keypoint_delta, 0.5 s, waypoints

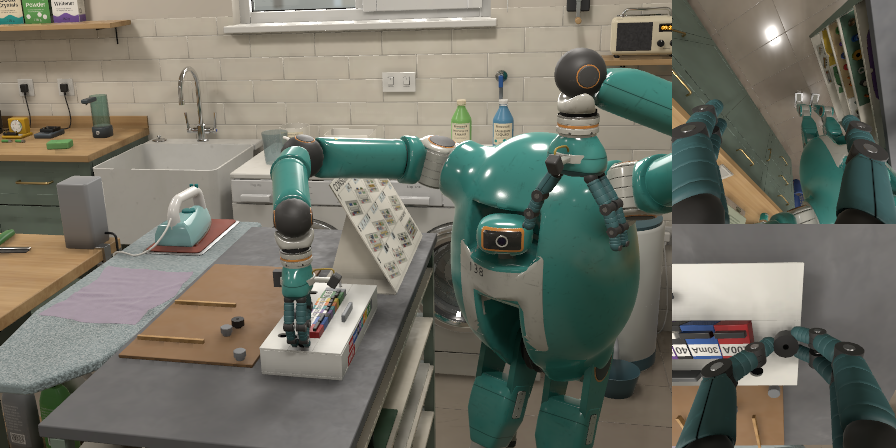R -94 678 1435, 2 100 0, -20 0 -98, 16, tips 0 -17 145, 12 16 146, -12 17 146. L 340 406 1193, 0 100 0, -73 0 69, 126, tips 0 75 145, 12 -74 147, -12 -74 147. Base. Camera 1647, -1 30 95, 100 5 0

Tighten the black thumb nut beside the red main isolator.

R500500499512500471485501531t500519491i500484493m500484493 L500500500 B500500500
